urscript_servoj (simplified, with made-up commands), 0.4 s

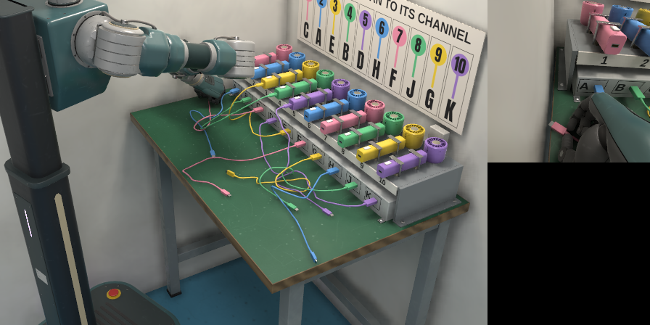R joints 71 11 -107 84 -152 72 -34, 597 88 -4, 26 39 -88, 75 -66 -7, 0, tips 18 35 106, 19 56 107, 6 44 73, -10 41 64, -21 39 58. Torso joints 704. Base. Camera -665 -1125 892, 64 54 -55, 65 -76 0
servoj([1.2457, 0.2001, -1.8624, 1.4642, -2.6506, 1.2484, -0.5919])
rq_move(255)
set_thumb([0.018, 0.035, 0.106])
set_index([0.019, 0.056, 0.107])
set_middle([0.006, 0.044, 0.073])
set_ring([-0.010, 0.041, 0.064])
set_little([-0.021, 0.039, 0.058])
set_torso([0.704])
set_base([0.000, 0.000, 0.0000])

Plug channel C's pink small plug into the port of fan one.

servoj([1.2627, 0.2086, -1.8535, 1.4910, -2.6313, 1.2644, -0.5994])
set_thumb([0.020, 0.055, 0.095])
set_index([0.022, 0.038, 0.097])
set_middle([0.006, 0.044, 0.068])
set_ring([-0.010, 0.040, 0.060])
set_little([-0.020, 0.039, 0.055])
